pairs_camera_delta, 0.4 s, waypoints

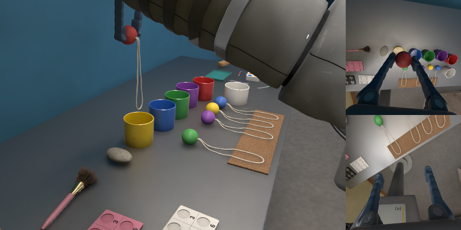R 300 -153 688, -5 91 42, 72 -26 64, 124. L -118 -218 771, -15 81 57, 51 -43 75, 48. Camera 455, 5 -91 -42

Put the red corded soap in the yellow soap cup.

L: position x=+9 y=+137 z=+59 rotation rx=+0.3 ry=+0.1 rz=-0.2 grip=-10
